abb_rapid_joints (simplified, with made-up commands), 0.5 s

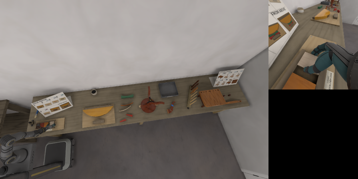R joints 43 38 7 134 14 -34 52, 393 -228 804, 59 16 -79, -1 -98 -21, 51, tips 12 6 104, 18 69 105, 4 70 105. Torso joints 565. Base. Camera 11 -1272 2521, 39 -7 -92, -15 -99 1
MoveAbsJ [43.4,38.4,7.3,134.2,14.3,-34.1,52.3], v10, fine, tool0;
g_MoveTo 50.7;
Set_thumb [12.3,6.5,104.3];
Set_index [17.7,69.1,105.3];
Set_middle [4.0,70.3,105.1];
Set_torso [564.8];
Set_base [0.0,0.0,0.0];

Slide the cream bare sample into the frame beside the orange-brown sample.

MoveAbsJ [42.8,36.3,9.4,137.0,15.5,-32.5,54.4], v60, fine, tool0;
g_MoveTo 61.2;
Set_thumb [12.2,1.8,104.2];
Set_index [17.7,75.6,105.3];
Set_middle [4.0,75.4,105.1];
Set_base [0.0,-0.1,0.0];
